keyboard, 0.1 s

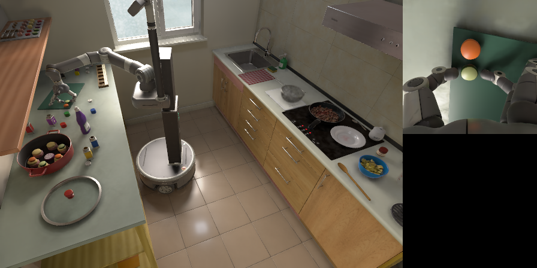R -1083 1110 1556, 0 100 0, -98 0 -18, 44, tips 0 -35 158, 30 122 159, 0 32 160, -30 125 157. Base. Camera 1122, 0 68 73, 100 0 0

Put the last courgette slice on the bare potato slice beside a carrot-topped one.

> x8 thumb 0 5 0 index 0 -1 1 middle 0 -6 0
